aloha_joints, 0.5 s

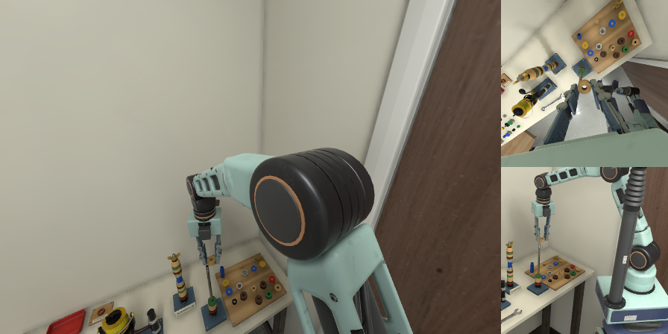R joints -44 26 5 91 -3 63 30, 382 380 300, 1 0 -100, 33 -94 0, 29. Torso joints 393. Base. Camera 10 156 799, 90 21 -38, 22 -97 0
[-0.763, 0.457, 0.085, 1.587, -0.050, 1.095, 0.522, 0.21, 0.393, 0.000, 0.000, 0.000]

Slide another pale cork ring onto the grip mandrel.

[-0.789, 0.456, 0.092, 1.593, -0.045, 1.086, 0.566, 0.14, 0.393, 0.000, 0.000, 0.000]
